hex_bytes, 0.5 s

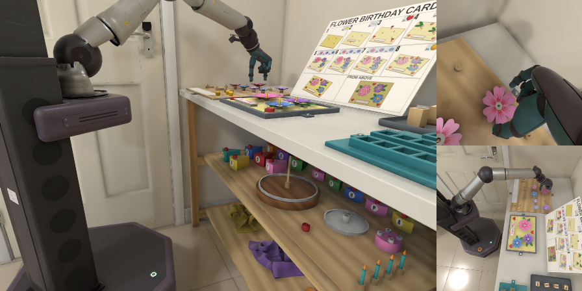R 184 65 1180, 1 100 1, 80 -1 60, 50, tips 15 2 125, 15 92 126, 6 43 74, -10 40 66, -22 39 59. Base. Camera 901, 0 31 95, 100 0 0

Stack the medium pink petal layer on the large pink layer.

7FE7FD8748028007E479E800800800800800800800800800800800800800800800800800800
